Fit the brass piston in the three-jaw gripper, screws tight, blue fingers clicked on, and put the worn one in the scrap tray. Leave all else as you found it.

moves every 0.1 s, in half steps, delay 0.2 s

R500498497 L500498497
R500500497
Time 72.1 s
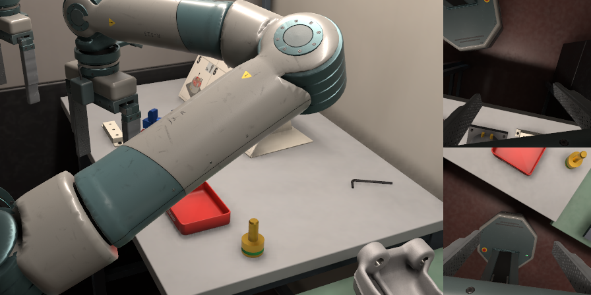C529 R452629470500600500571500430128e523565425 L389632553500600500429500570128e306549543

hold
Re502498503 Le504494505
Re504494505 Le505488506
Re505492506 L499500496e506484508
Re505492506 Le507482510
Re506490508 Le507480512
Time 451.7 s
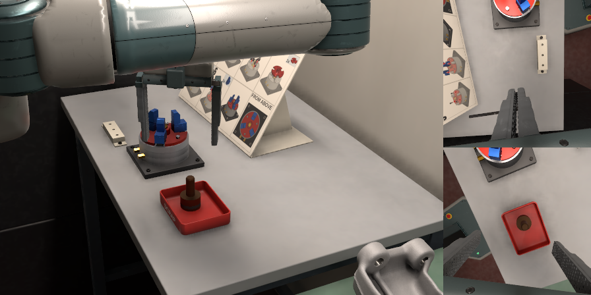C529 R480641517500600501600500490128e537559456 L445630625500600499412500452004e361550631

hold
B500500499
B500500493
B500500482
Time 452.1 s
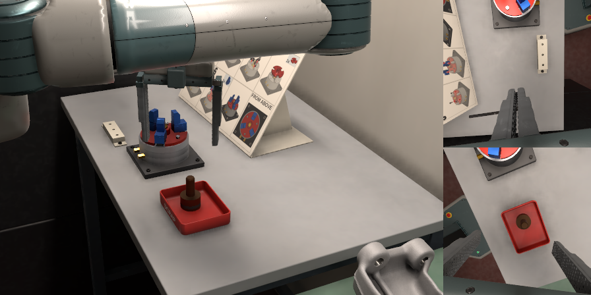C529 R480641517500600500600500490128e537559456 L445630625500600499412500452004e361550631

R499500496 B499500469
B499500457
B499500446
B499501437
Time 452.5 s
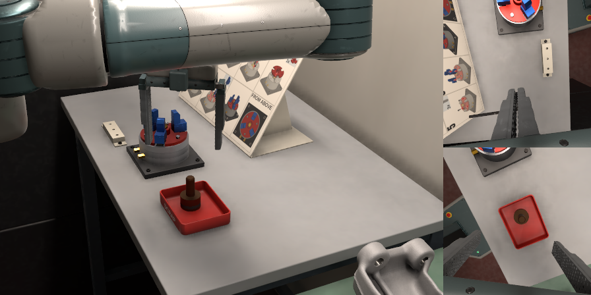C529 R483641510500600500599500483128e535559442 L456630620500600499409500459004e375550632

B499501431
B499500427
B499500425
B499501425
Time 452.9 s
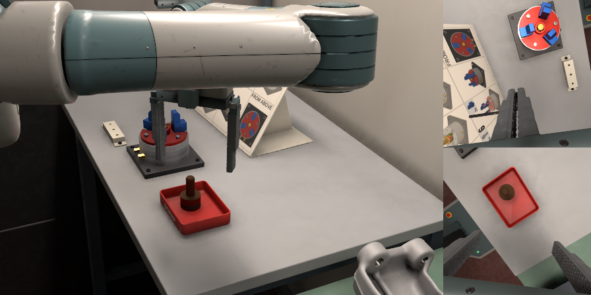C529 R489641490500600500593500464128e527559412 L484630603500600499403500477004e409550631

B499501428
B499500434
B499500442
B499500452
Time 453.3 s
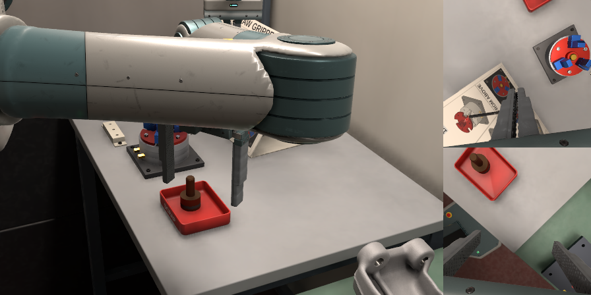C529 R491641466500600500583500445128e511559382 L512630577500600500400500499004e444550621

B499500463
B500500475
B500500488
hold
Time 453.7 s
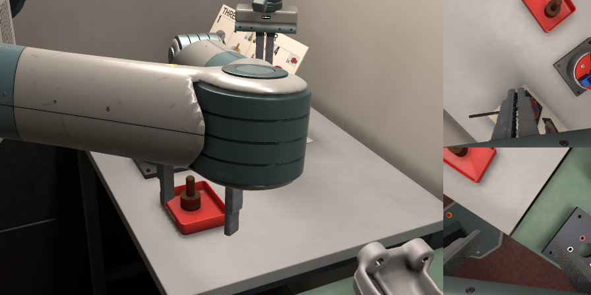C529 R490641451500600500575500434128e500559368 L525630559500600500401500513004e461550613

hold
hold
hold
hold
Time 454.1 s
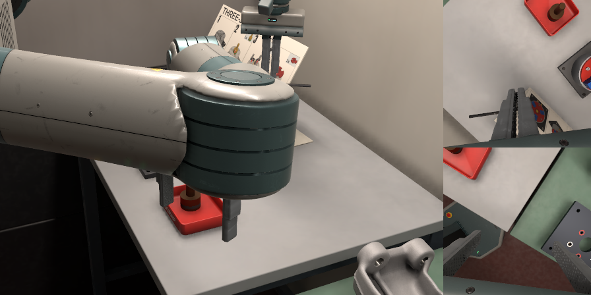C529 R490641450500600500574500433128e500559367 L526630557500600499401500514004e462550612

L510510493
L525524490
L549548482
L568568475
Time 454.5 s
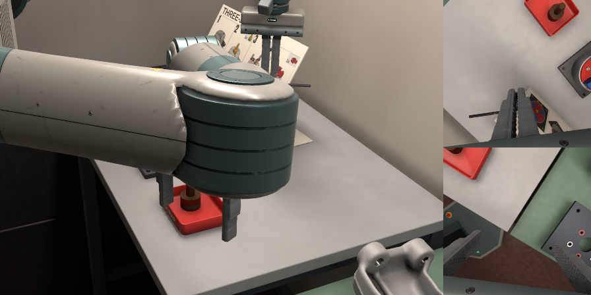C529 R490641450500600500574500433128e500559367 L527631557500600499401500514004e464551611

L580582471
L588588468
L589588470e575546423
L591588469e573550417
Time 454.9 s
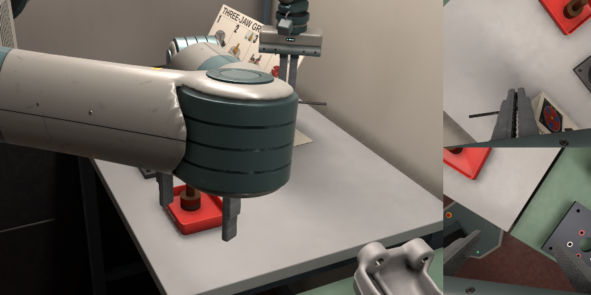C529 R490641450500600500574500433128e500559367 L540643553499600499401499514004e475557602

L592590470502500496500e570554409
L591592469
L591590469
L588590468
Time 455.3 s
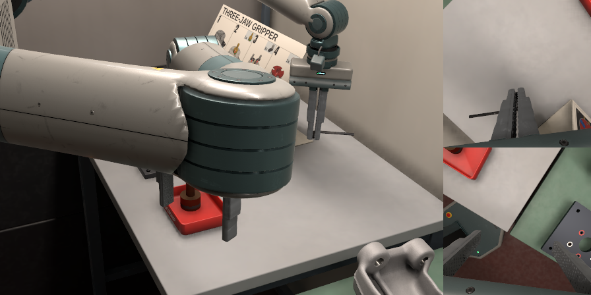C529 R490641450500600500574500433128e500558367 L556660548498600499401499514004e488566587

L577586474
L562580480
L538560487
L517538493
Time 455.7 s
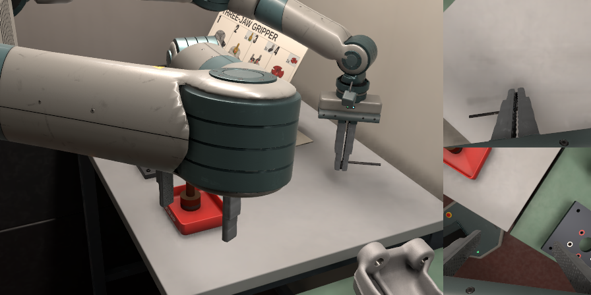C529 R490642450500600500574500433128e500558367 L571676543498600499401499514004e497580567

L505516496
L500504500500500497518
L498498501
hold
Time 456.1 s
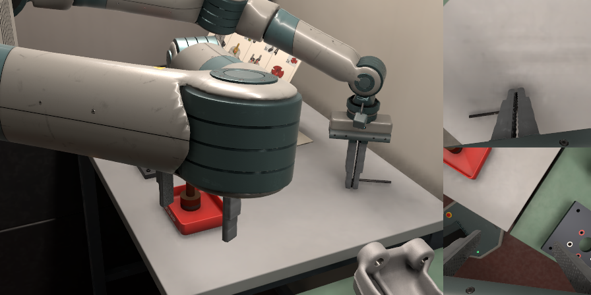C529 R490641450500600500574500433128e500558367 L575683541500600500401500514005e498584562

hold
hold
hold
L497480500
L496460498500500500528
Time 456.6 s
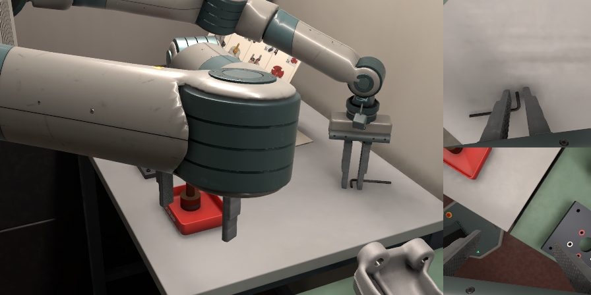C529 R490641450500600500574500433128e500558367 L575683542500600500401500514022e498584562

L488430494
L475410489500500500540
L453398480500500500530
L433398472501500502540e479432562
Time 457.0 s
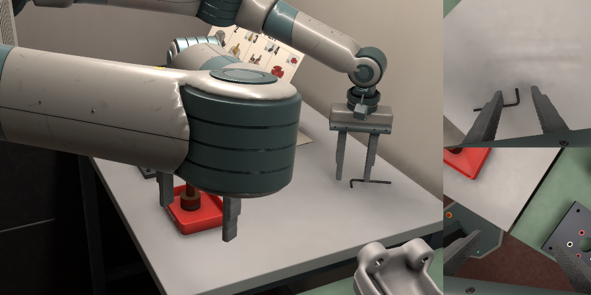C529 R490641450500600500574500433128e500558367 L574673541501600500401501514067e497578568

L418402466500500503530e478430558
L413404462500500503521
L412408460
L417414461
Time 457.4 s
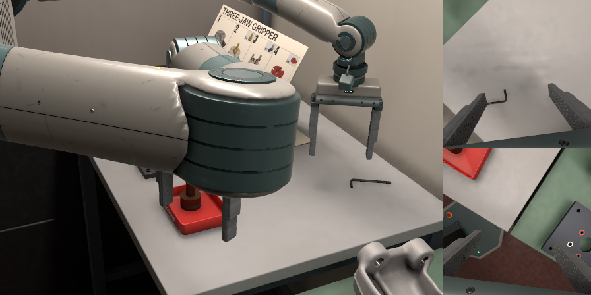C529 R490641450500600500574500433128e500558367 L562656536501600501401501514128e492565580

L433430469
L450450479
L471472487
hold
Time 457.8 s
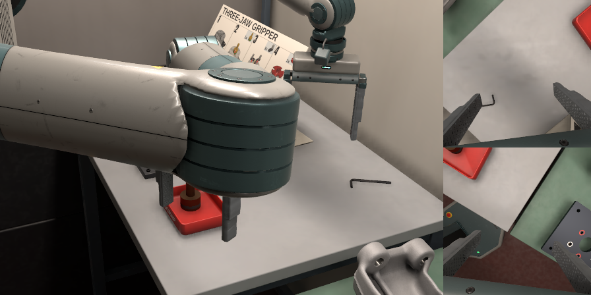C529 R489641450500600500574500433128e500558367 L550643530501600501401501514128e488557587

hold
hold
hold
hold
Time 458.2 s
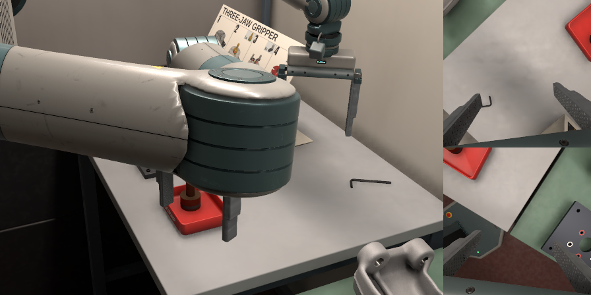C529 R490641450500600500574500433128e500558367 L548642529500600500401500514128e488557587

hold
hold
hold
hold
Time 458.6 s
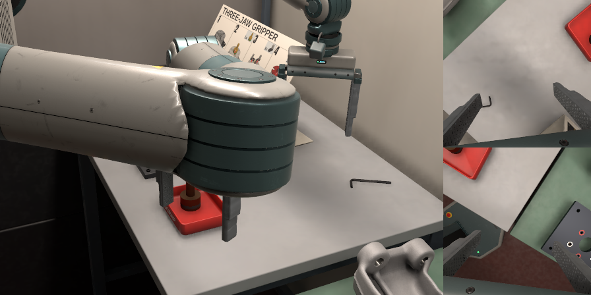C529 R490641450500600500574500433128e500558367 L548642529500600500401500514128e488557587

hold
hold
hold
hold
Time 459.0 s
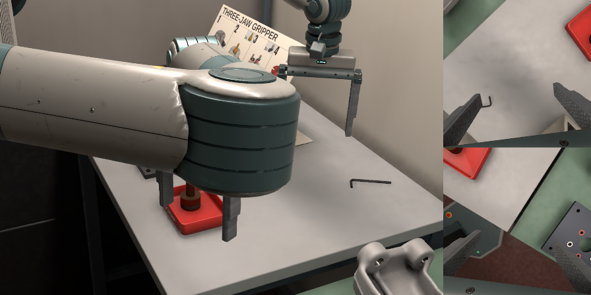C529 R490641450500600500574500433128e500558367 L548642529500600500401500514128e488557587

done
